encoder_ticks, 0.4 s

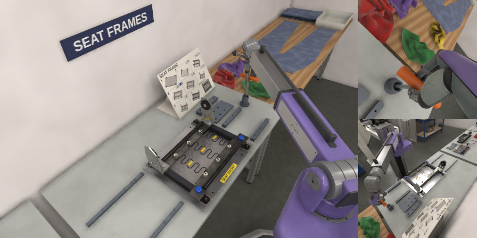R joints 43 94 293 -17 -81 42, 614 -584 198, -9 26 -96, 6 -96 -27, 11, tips 15 33 122, 21 59 122, 4 59 123, -12 58 120, -28 57 108. Torso joints 716. Base. Camera 166 605 999, 47 -56 -68, -79 -61 -4
2542,3120,293,1851,1129,2527,11,15,33,122,21,59,122,4,59,123,-12,58,120,-28,57,108,716,0,0,2048

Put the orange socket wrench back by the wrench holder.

2542,3121,293,1851,1128,2528,10,15,32,122,21,60,122,4,60,123,-12,59,120,-28,57,108,716,0,0,2048
